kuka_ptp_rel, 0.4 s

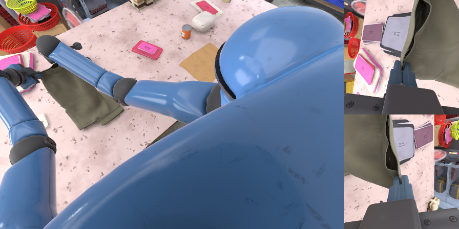R joints -19 54 53 -12 -66 -73, 831 -7 464, 69 3 -73, 73 3 69, 3. L joints -2 54 48 20 -63 -96, 852 125 435, 62 -32 -72, -77 -3 -64, 6. Torso joints 832. Base. Head -43 66. Camera 75 -41 986, 30 -28 -91, -68 -73 0

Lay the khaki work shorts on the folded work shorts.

R: PTP_REL {A1 1.02, A2 -0.28, A3 -3.34, A4 -1.74, A5 10.03, A6 -1.05}
R: GRIP(0.0)
L: PTP_REL {A1 -0.92, A2 1.53, A3 -6.92, A4 1.75, A5 12.04, A6 -2.88}
L: GRIP(0.3)
